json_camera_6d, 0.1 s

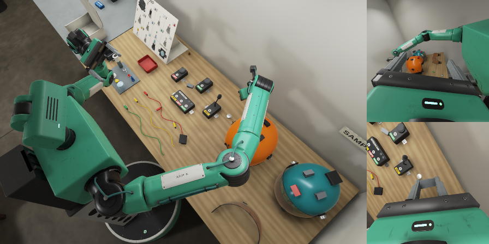R 304 -127 1140, -2 8 100, 96 -29 4, 38. L -289 -215 917, 72 61 -33, -60 78 17, 110. Base. Camera 1205, -12 -45 -89
{"right": {"position": [0.304, -0.127, 1.140], "rotation": [-0.288, -0.955, 0.066, 0.957, -0.286, 0.044], "gripper": 0.038}, "left": {"position": [-0.289, -0.215, 0.917], "rotation": [-0.360, -0.077, -0.930, -0.597, 0.785, 0.166], "gripper": 0.110}, "base": [0.000, 0.000, 0.000]}

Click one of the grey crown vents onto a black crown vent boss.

{"right": {"position": [0.308, -0.107, 1.085], "rotation": [-0.352, -0.936, 0.031, 0.934, -0.348, 0.086], "gripper": 0.028}, "left": {"position": [-0.289, -0.216, 0.917], "rotation": [-0.360, -0.076, -0.930, -0.596, 0.785, 0.167], "gripper": 0.110}, "base": [0.000, 0.000, 0.000]}
